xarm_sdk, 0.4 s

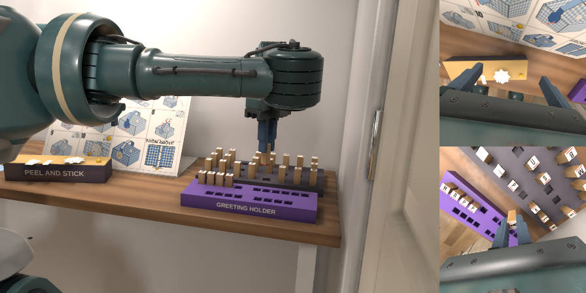R 359 -476 117, 1 -1 -100, 83 -56 1, 15. L 356 -26 148, -1 0 -100, 0 -100 0, 110. Base. Camera -530 -570 353, 94 22 -26, 23 -97 3
right.set_servo_cartesian([359.4, -476.4, 116.9, 179.2, -0.1, 56.1])
right.set_gripper_position(116)
left.set_servo_cartesian([355.7, -26.4, 148.0, 179.8, 0.6, 0.0])
left.set_gripper_position(850)
base.move(0.0, 0.0, 0.0)

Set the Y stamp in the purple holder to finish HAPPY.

right.set_servo_cartesian([299.5, -426.6, 111.3, 179.9, 0.1, 88.3])
right.set_gripper_position(0)
left.set_servo_cartesian([355.7, -26.3, 147.8, 179.8, 0.6, 0.0])
